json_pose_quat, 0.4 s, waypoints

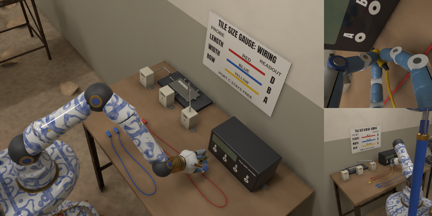R 625 -331 50, 83 0 -55, -55 2 -83, 7, tips 0 -9 144, 12 4 145, -12 4 146. Base. Camera 24 -820 1166, 42 53 -73, 80 -61 1
{"arm": {"position": [0.625, -0.331, 0.050], "rotation": [0.338, -0.615, 0.630, -0.332], "gripper": 0.007, "thumb": [0.000, -0.009, 0.144], "index": [0.012, 0.004, 0.145], "middle": [-0.012, 0.004, 0.146]}, "base": [0.000, 0.000, 0.000]}

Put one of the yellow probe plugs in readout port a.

{"arm": {"position": [0.630, -0.329, 0.051], "rotation": [0.338, -0.615, 0.629, -0.334], "gripper": 0.000, "thumb": [0.000, -0.007, 0.143], "index": [0.002, 0.003, 0.141], "middle": [-0.001, 0.003, 0.141]}}
